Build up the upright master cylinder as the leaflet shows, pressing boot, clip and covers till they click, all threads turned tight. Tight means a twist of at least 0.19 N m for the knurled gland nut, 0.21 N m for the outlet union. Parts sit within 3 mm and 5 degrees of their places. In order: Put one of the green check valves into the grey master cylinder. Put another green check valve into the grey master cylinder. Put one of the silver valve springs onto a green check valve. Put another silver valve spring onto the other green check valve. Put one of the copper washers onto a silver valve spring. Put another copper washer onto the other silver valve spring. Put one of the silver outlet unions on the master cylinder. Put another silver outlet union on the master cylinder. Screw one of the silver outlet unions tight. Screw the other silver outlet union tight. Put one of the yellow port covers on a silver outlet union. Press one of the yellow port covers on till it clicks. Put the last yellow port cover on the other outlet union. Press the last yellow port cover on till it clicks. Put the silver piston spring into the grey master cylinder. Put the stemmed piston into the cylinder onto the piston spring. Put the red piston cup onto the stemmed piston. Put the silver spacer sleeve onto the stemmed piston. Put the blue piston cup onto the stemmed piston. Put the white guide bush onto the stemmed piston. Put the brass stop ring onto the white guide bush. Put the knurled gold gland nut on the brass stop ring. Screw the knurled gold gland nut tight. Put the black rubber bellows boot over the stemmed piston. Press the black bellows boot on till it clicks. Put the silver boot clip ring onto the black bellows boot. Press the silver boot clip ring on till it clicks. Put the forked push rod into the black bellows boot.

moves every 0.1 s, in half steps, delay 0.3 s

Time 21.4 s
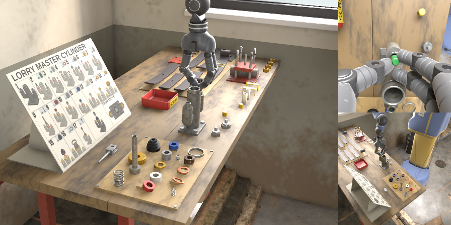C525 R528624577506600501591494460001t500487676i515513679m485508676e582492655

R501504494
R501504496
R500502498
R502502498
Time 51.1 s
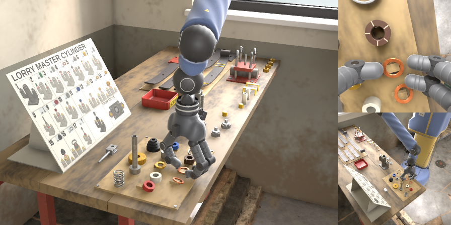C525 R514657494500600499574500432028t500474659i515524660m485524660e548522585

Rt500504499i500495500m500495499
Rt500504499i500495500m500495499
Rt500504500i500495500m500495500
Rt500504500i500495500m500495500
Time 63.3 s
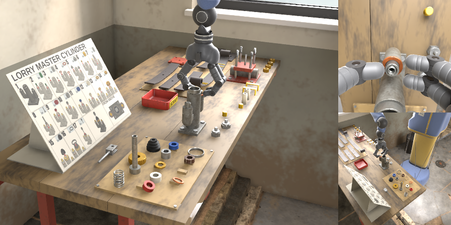C525 R530633578500600500592500460026t500475659i515524660m485523660e583499660

R496418465e505458479
R488452437498506502500e483482465
R480490414493512503500e465506456
R479522405491516505500e456528458
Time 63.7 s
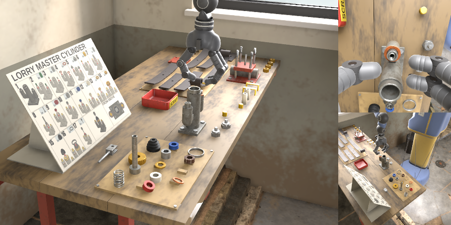C525 R529620576499600499592500460036t500470659i515528660m485528660e585492659

R481532406489520506500e459538467
R483534406487522508500e461546476
R483534406484522510500e462548472
R483534404485522508500e464548474
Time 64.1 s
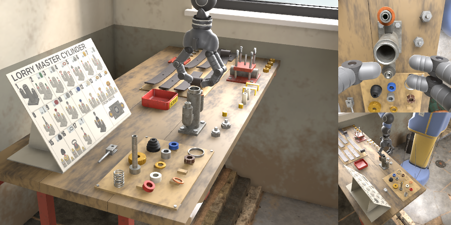C525 R525619559497600495588500452036t500470659i515528660m485528660e579491650

R483534404483522507500e464550470
R483536404483522507500
R481536404483522507500
R481536406483522505500
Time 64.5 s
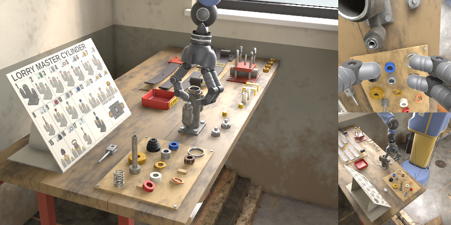C525 R521627539491599486579498438036t500470659i515528660m485528660e571500642

R481534404483522505500e468554460
R483534404483520505500e470554461
R483534404481520505500e472558461
R482534408481520505500
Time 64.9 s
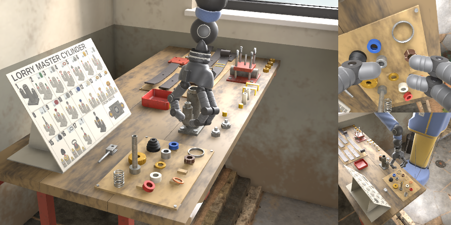C525 R516634519485596477568493427036t500470659i515528660m485528660e563510634

R482534412483520503500
R486530421484518501500
R489526431486514502500e484548471
R491520446491510503500
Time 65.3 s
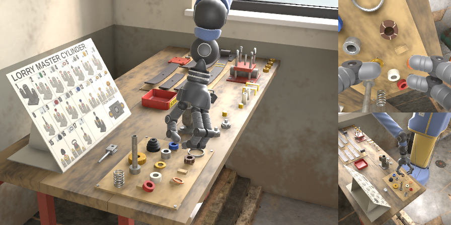C525 R512642499479593468556485419036t500470659i515529660m485528660e557520624

R493512458495504503500
R498506475
hold
hold
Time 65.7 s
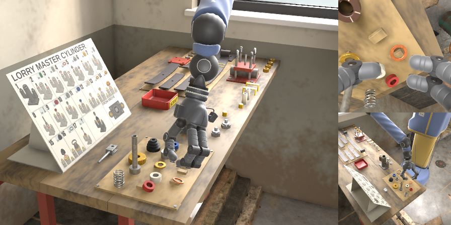C525 R509647485476590463549479415036t500470659i515529660m485528660e552529615

hold
R507514493508504501500t500498500i500502500m500502500
R510528489515508505500
R508534485519510505500
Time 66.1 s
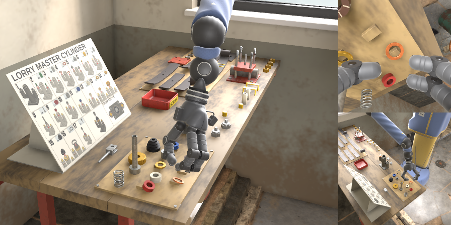C525 R508647483475589463549478416036t500470659i515529660m485528660e552531614

R506530489519510505500
R504524490515506505500e489500440
R499516494510504504500e493502456
R498508498e496502475
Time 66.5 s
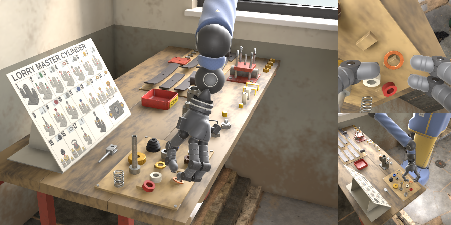C525 R509654482471592475544490411040t500468659i515530660m485530660e549531601

R502502498502502500500e498504488
hold
hold
Rt500506500i500497501m500496500
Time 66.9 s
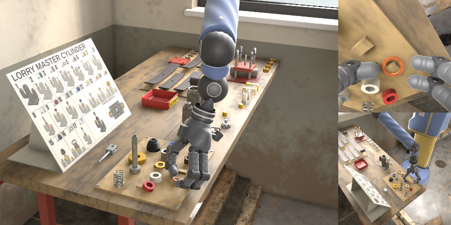C525 R509657481469593480542494409040t500468659i515530659m485530660e548531596

Ri500496501m500495500
Rt500506500i500496501m500495500
Ri500496501m500495500
Rt500497500i500496501m500495500
